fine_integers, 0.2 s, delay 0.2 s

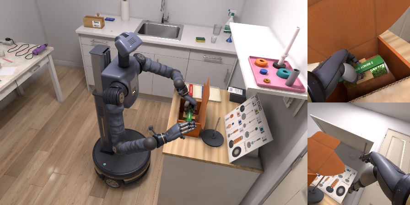R 533 -290 234, 80 49 -34, 29 18 94, 96, tips 15 -12 123, 21 106 124, 4 106 125, -13 107 122, -28 104 102. L 525 6 100, 3 -29 -96, -100 -8 0, 15, tips 15 -26 125, 15 -68 126, 6 -44 67, -10 -42 60, -21 -41 54. Base. Camera 509 -1111 1079, -17 75 -64, 96 26 6
53261,-29021,23392,10783,19132,13399,9600,1494,-1205,12306,2111,10565,12424,395,10633,12532,-1254,10669,12162,-2815,10436,10222,52457,590,10042,21520,-19793,3235,1475,1489,-2619,12457,1469,-6775,12566,649,-4413,6736,-983,-4175,6028,-2138,-4075,5433,0,0,0

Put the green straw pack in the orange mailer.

53254,-29006,23403,10783,19131,13401,9600,1492,-1200,12307,2112,10562,12425,393,10631,12533,-1256,10666,12164,-2815,10434,10224,52251,589,12173,21512,-19798,3248,2323,1456,-1961,12471,1477,-7466,12586,646,-4423,6856,-987,-4125,6088,-2117,-4027,5481,-8,0,0
